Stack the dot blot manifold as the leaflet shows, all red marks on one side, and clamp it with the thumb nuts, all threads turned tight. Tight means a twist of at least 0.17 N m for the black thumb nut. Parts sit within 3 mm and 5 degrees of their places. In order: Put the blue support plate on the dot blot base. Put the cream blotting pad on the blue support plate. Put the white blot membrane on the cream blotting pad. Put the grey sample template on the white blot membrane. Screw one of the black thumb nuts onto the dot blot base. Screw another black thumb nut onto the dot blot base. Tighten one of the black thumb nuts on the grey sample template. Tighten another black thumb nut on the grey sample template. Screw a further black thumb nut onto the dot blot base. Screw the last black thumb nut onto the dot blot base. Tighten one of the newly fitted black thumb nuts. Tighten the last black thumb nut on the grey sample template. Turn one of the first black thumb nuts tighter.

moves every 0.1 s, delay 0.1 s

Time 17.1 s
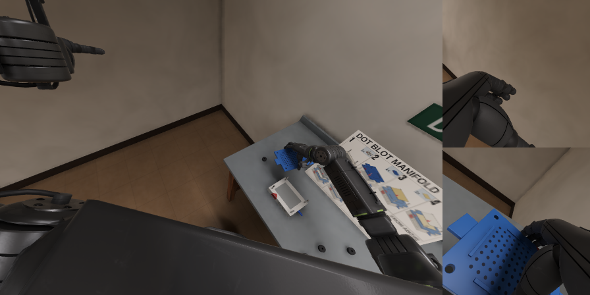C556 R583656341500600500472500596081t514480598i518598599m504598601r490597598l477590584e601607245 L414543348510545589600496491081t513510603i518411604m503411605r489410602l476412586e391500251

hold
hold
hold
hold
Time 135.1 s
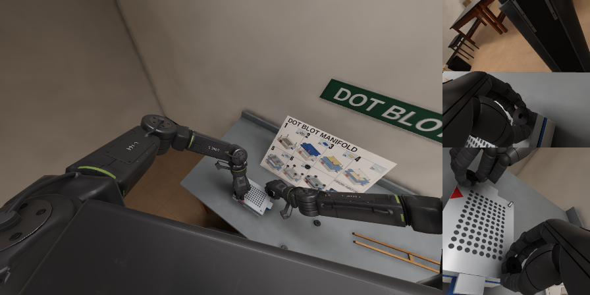C556 R554669301499600499466500594017t512524605i520552606m505554606r492533550l482533545e616577258 L516668302501600500491500600016t511474604i521445605m505447605r492466549l482467545e455585318

R500499499501545499500t502510497i499494498m500494498 L498499501500545501500t501492498i499508498m500506498
R500499499501528499500t500504499i499497499m500498499r500500499l501500500 L498499501501528501500t501497499i499503499m500502499r500501500l500501500
R499499499501510499500t498499500i500499500m500501500r500499501l500500501 L498499500500511501500t501500500i500499500m500499500r500501501l500501501
R499499500500483500500t498499500i500501500 L498499500501484500500t501501500i500498500m500498500
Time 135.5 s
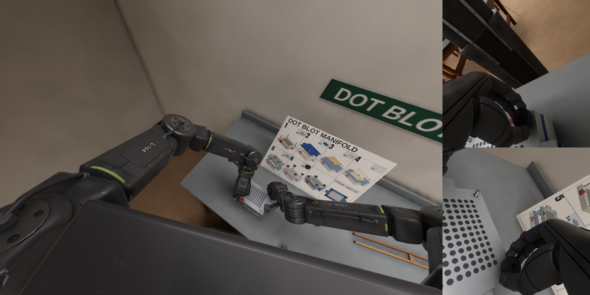C556 R554669301500600500505500600019t514523605i521554606m506555606r492534549l482534544e614585256 L516668302500600500531500595018t511476604i520444605m504446605r492467549l482467544e465584317

R499499500500459500500t499498500i500501500m500502500l500500501 L498499500501459500500t501501500i500498500m500498500
R499499500500441500500t499498500i499502500m500502500e512465507 L498499500501441500500t501502500i500497500m500498500
R498499499501433500500t499495500i499506500m500505500r500500501 L498499499500433500500t501505500i500495500m500495500r500500501l500500501
R498499499501430500500i499508499m500506500r500500503l500499502 L498499499499430499500t501506500m501494500r500500503l500500502
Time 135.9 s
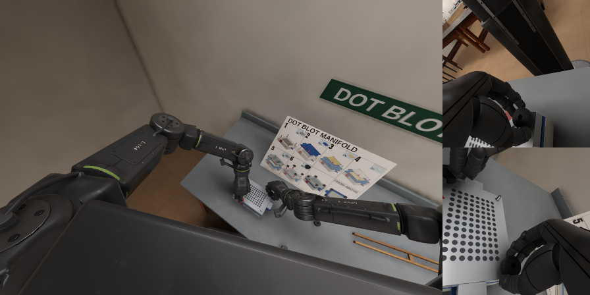C556 R554669301500600500452500587025t513520605i520557606m505557606r492533550l482534545e617576258 L516669302499600501475499597024t511478604i521441606m505443605r492467550l482467545e452585319

R499499500500430500500t500505500i500497500m500496500r500501506l500499505 L499500500500430499500t501498501i499504500m501503500r500499506l500500505
R501498500500437500500t500508500i500493500 L499499500500437499500
R502497501500444500500i500494500e474472548 L499498499499445499500t501494500i500506500e476487504
R502498500500452500500t500501499i500492499m500494499 L500498496498453498500t501494500i500501500m500506500r500500501e470508492
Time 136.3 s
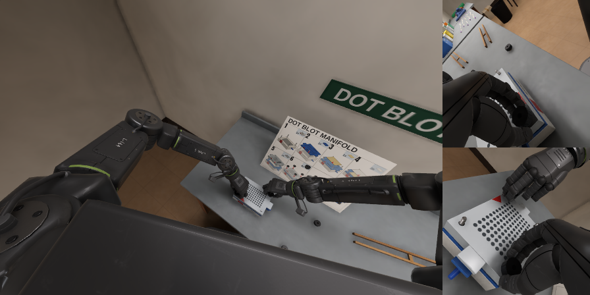C556 R554669301499600501405499531020t513521605i520554606m505555606r492534555l482532550e612564273 L516669303498600502416497554021t512477605i520442606m506444606r492466555l482467550e440580320

R501499499499464499500i500493499m500493499e482493523 L500498496499465497500t500494499i500501499m500500499e468523484
R500499499499478499500t499504499i500498499m500498499 L500498498500479498500t500498499i499503499m500501499e475524483
R500500499499491499500t499510498i499497498m500498498r500500499 Lt503493498i499505499m500502499r500500499
R502500499500499499500t500516497i498497499m500497498r500500497l501500498 L500499498500500500500t503490497i499507499m499506498r500500497l501500498e496506496
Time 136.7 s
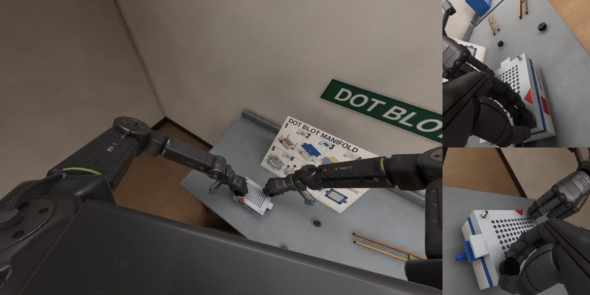C556 R555669301500600500400500500019t514521605i521553605m506553605r492534555l482533550e608562278 L517668302500600500403500525019t511475604i520444605m506445605r492466555l482467550e432587315

R501500499500512500500t500517496i498494499m499495498 L500500498500513500500t503492498i499506499e505499502
R500499499500527500500t500515496i499493498m499494498 L500500498500528500500m500504499e515494507
R499499499500544500500m499493497r500500498l501500498 L499500499500544500500t503491498r500500498l500500498
R499499499500556500500r500500498 L500499499500556500500r500500498
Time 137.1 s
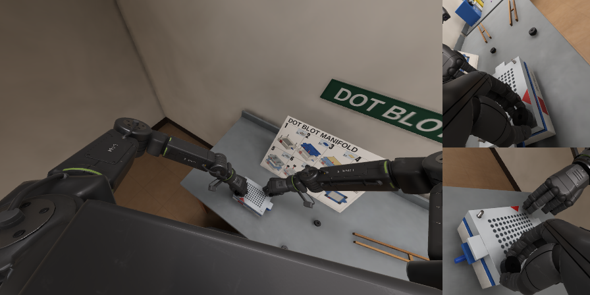C556 R554669301500600500403500526017t513523605i520553605m505553605r492534552l483533548e611563274 L516669302499600501413499549017t512475604i519445606m505447605r492466552l482467548e435586317

R499499499500563500500r500500498l500500498 L500499498499564499500t502491498r500500498l500500498
R499499499500566500500 L499499498499567499500t501490497i500507498m500504498r500500498l501499498
R500499499500565500500t503514496r500500498l500500498 L499499498499566499500t501488497i500508498m500505498r500500498
R501499499501563500500 L498499498500563500500r500500498l500499498e557495499
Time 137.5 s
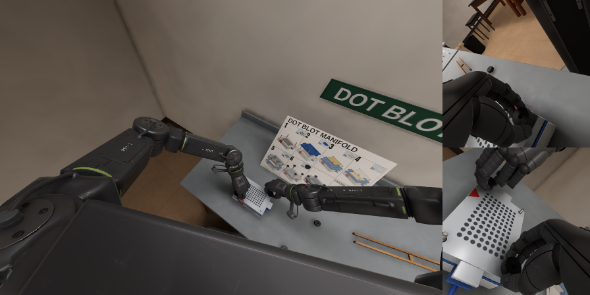C556 R554669301500600499448500585017t512523605i521552605m505553605r492534550l482533546e617573260 L516668302500600500471500596017t512475604i520445605m505447605r492466550l483466545e449587318

R500499499501556500500 L498499499500556500500t501490497i499506498m500503499
R499499499501546500500r500501498l500501499 L498499499500546501500t501492498i499505499r499499498e547488497
R499499499501530500500 L498499500500531501500l500499499
R499499499501515499500 Lt502492498
